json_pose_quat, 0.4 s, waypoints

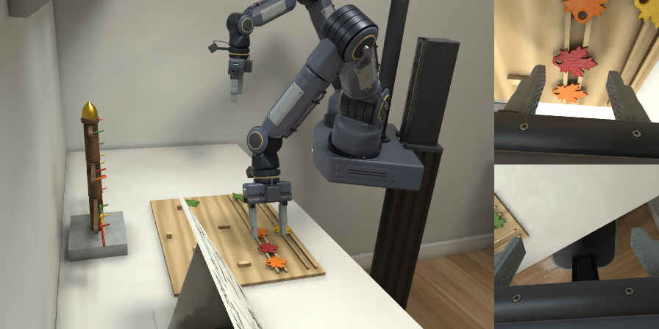R 446 3 286, 0 0 -100, 0 -100 0, 110. L 282 491 59, -14 31 -94, -91 -42 0, 63. Base. Camera 252 1440 591, 9 -93 -36, -99 -12 6
{"right": {"position": [0.446, 0.003, 0.286], "rotation": [0.001, 1.000, 0.000, -0.001], "gripper": 0.110}, "left": {"position": [0.282, 0.491, 0.059], "rotation": [0.093, -0.831, 0.529, 0.145], "gripper": 0.063}, "base": [0.000, 0.000, 0.000]}

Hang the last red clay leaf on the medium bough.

{"right": {"rotation": [0.001, 1.000, 0.000, 0.000]}, "left": {"position": [0.279, 0.501, 0.029]}}
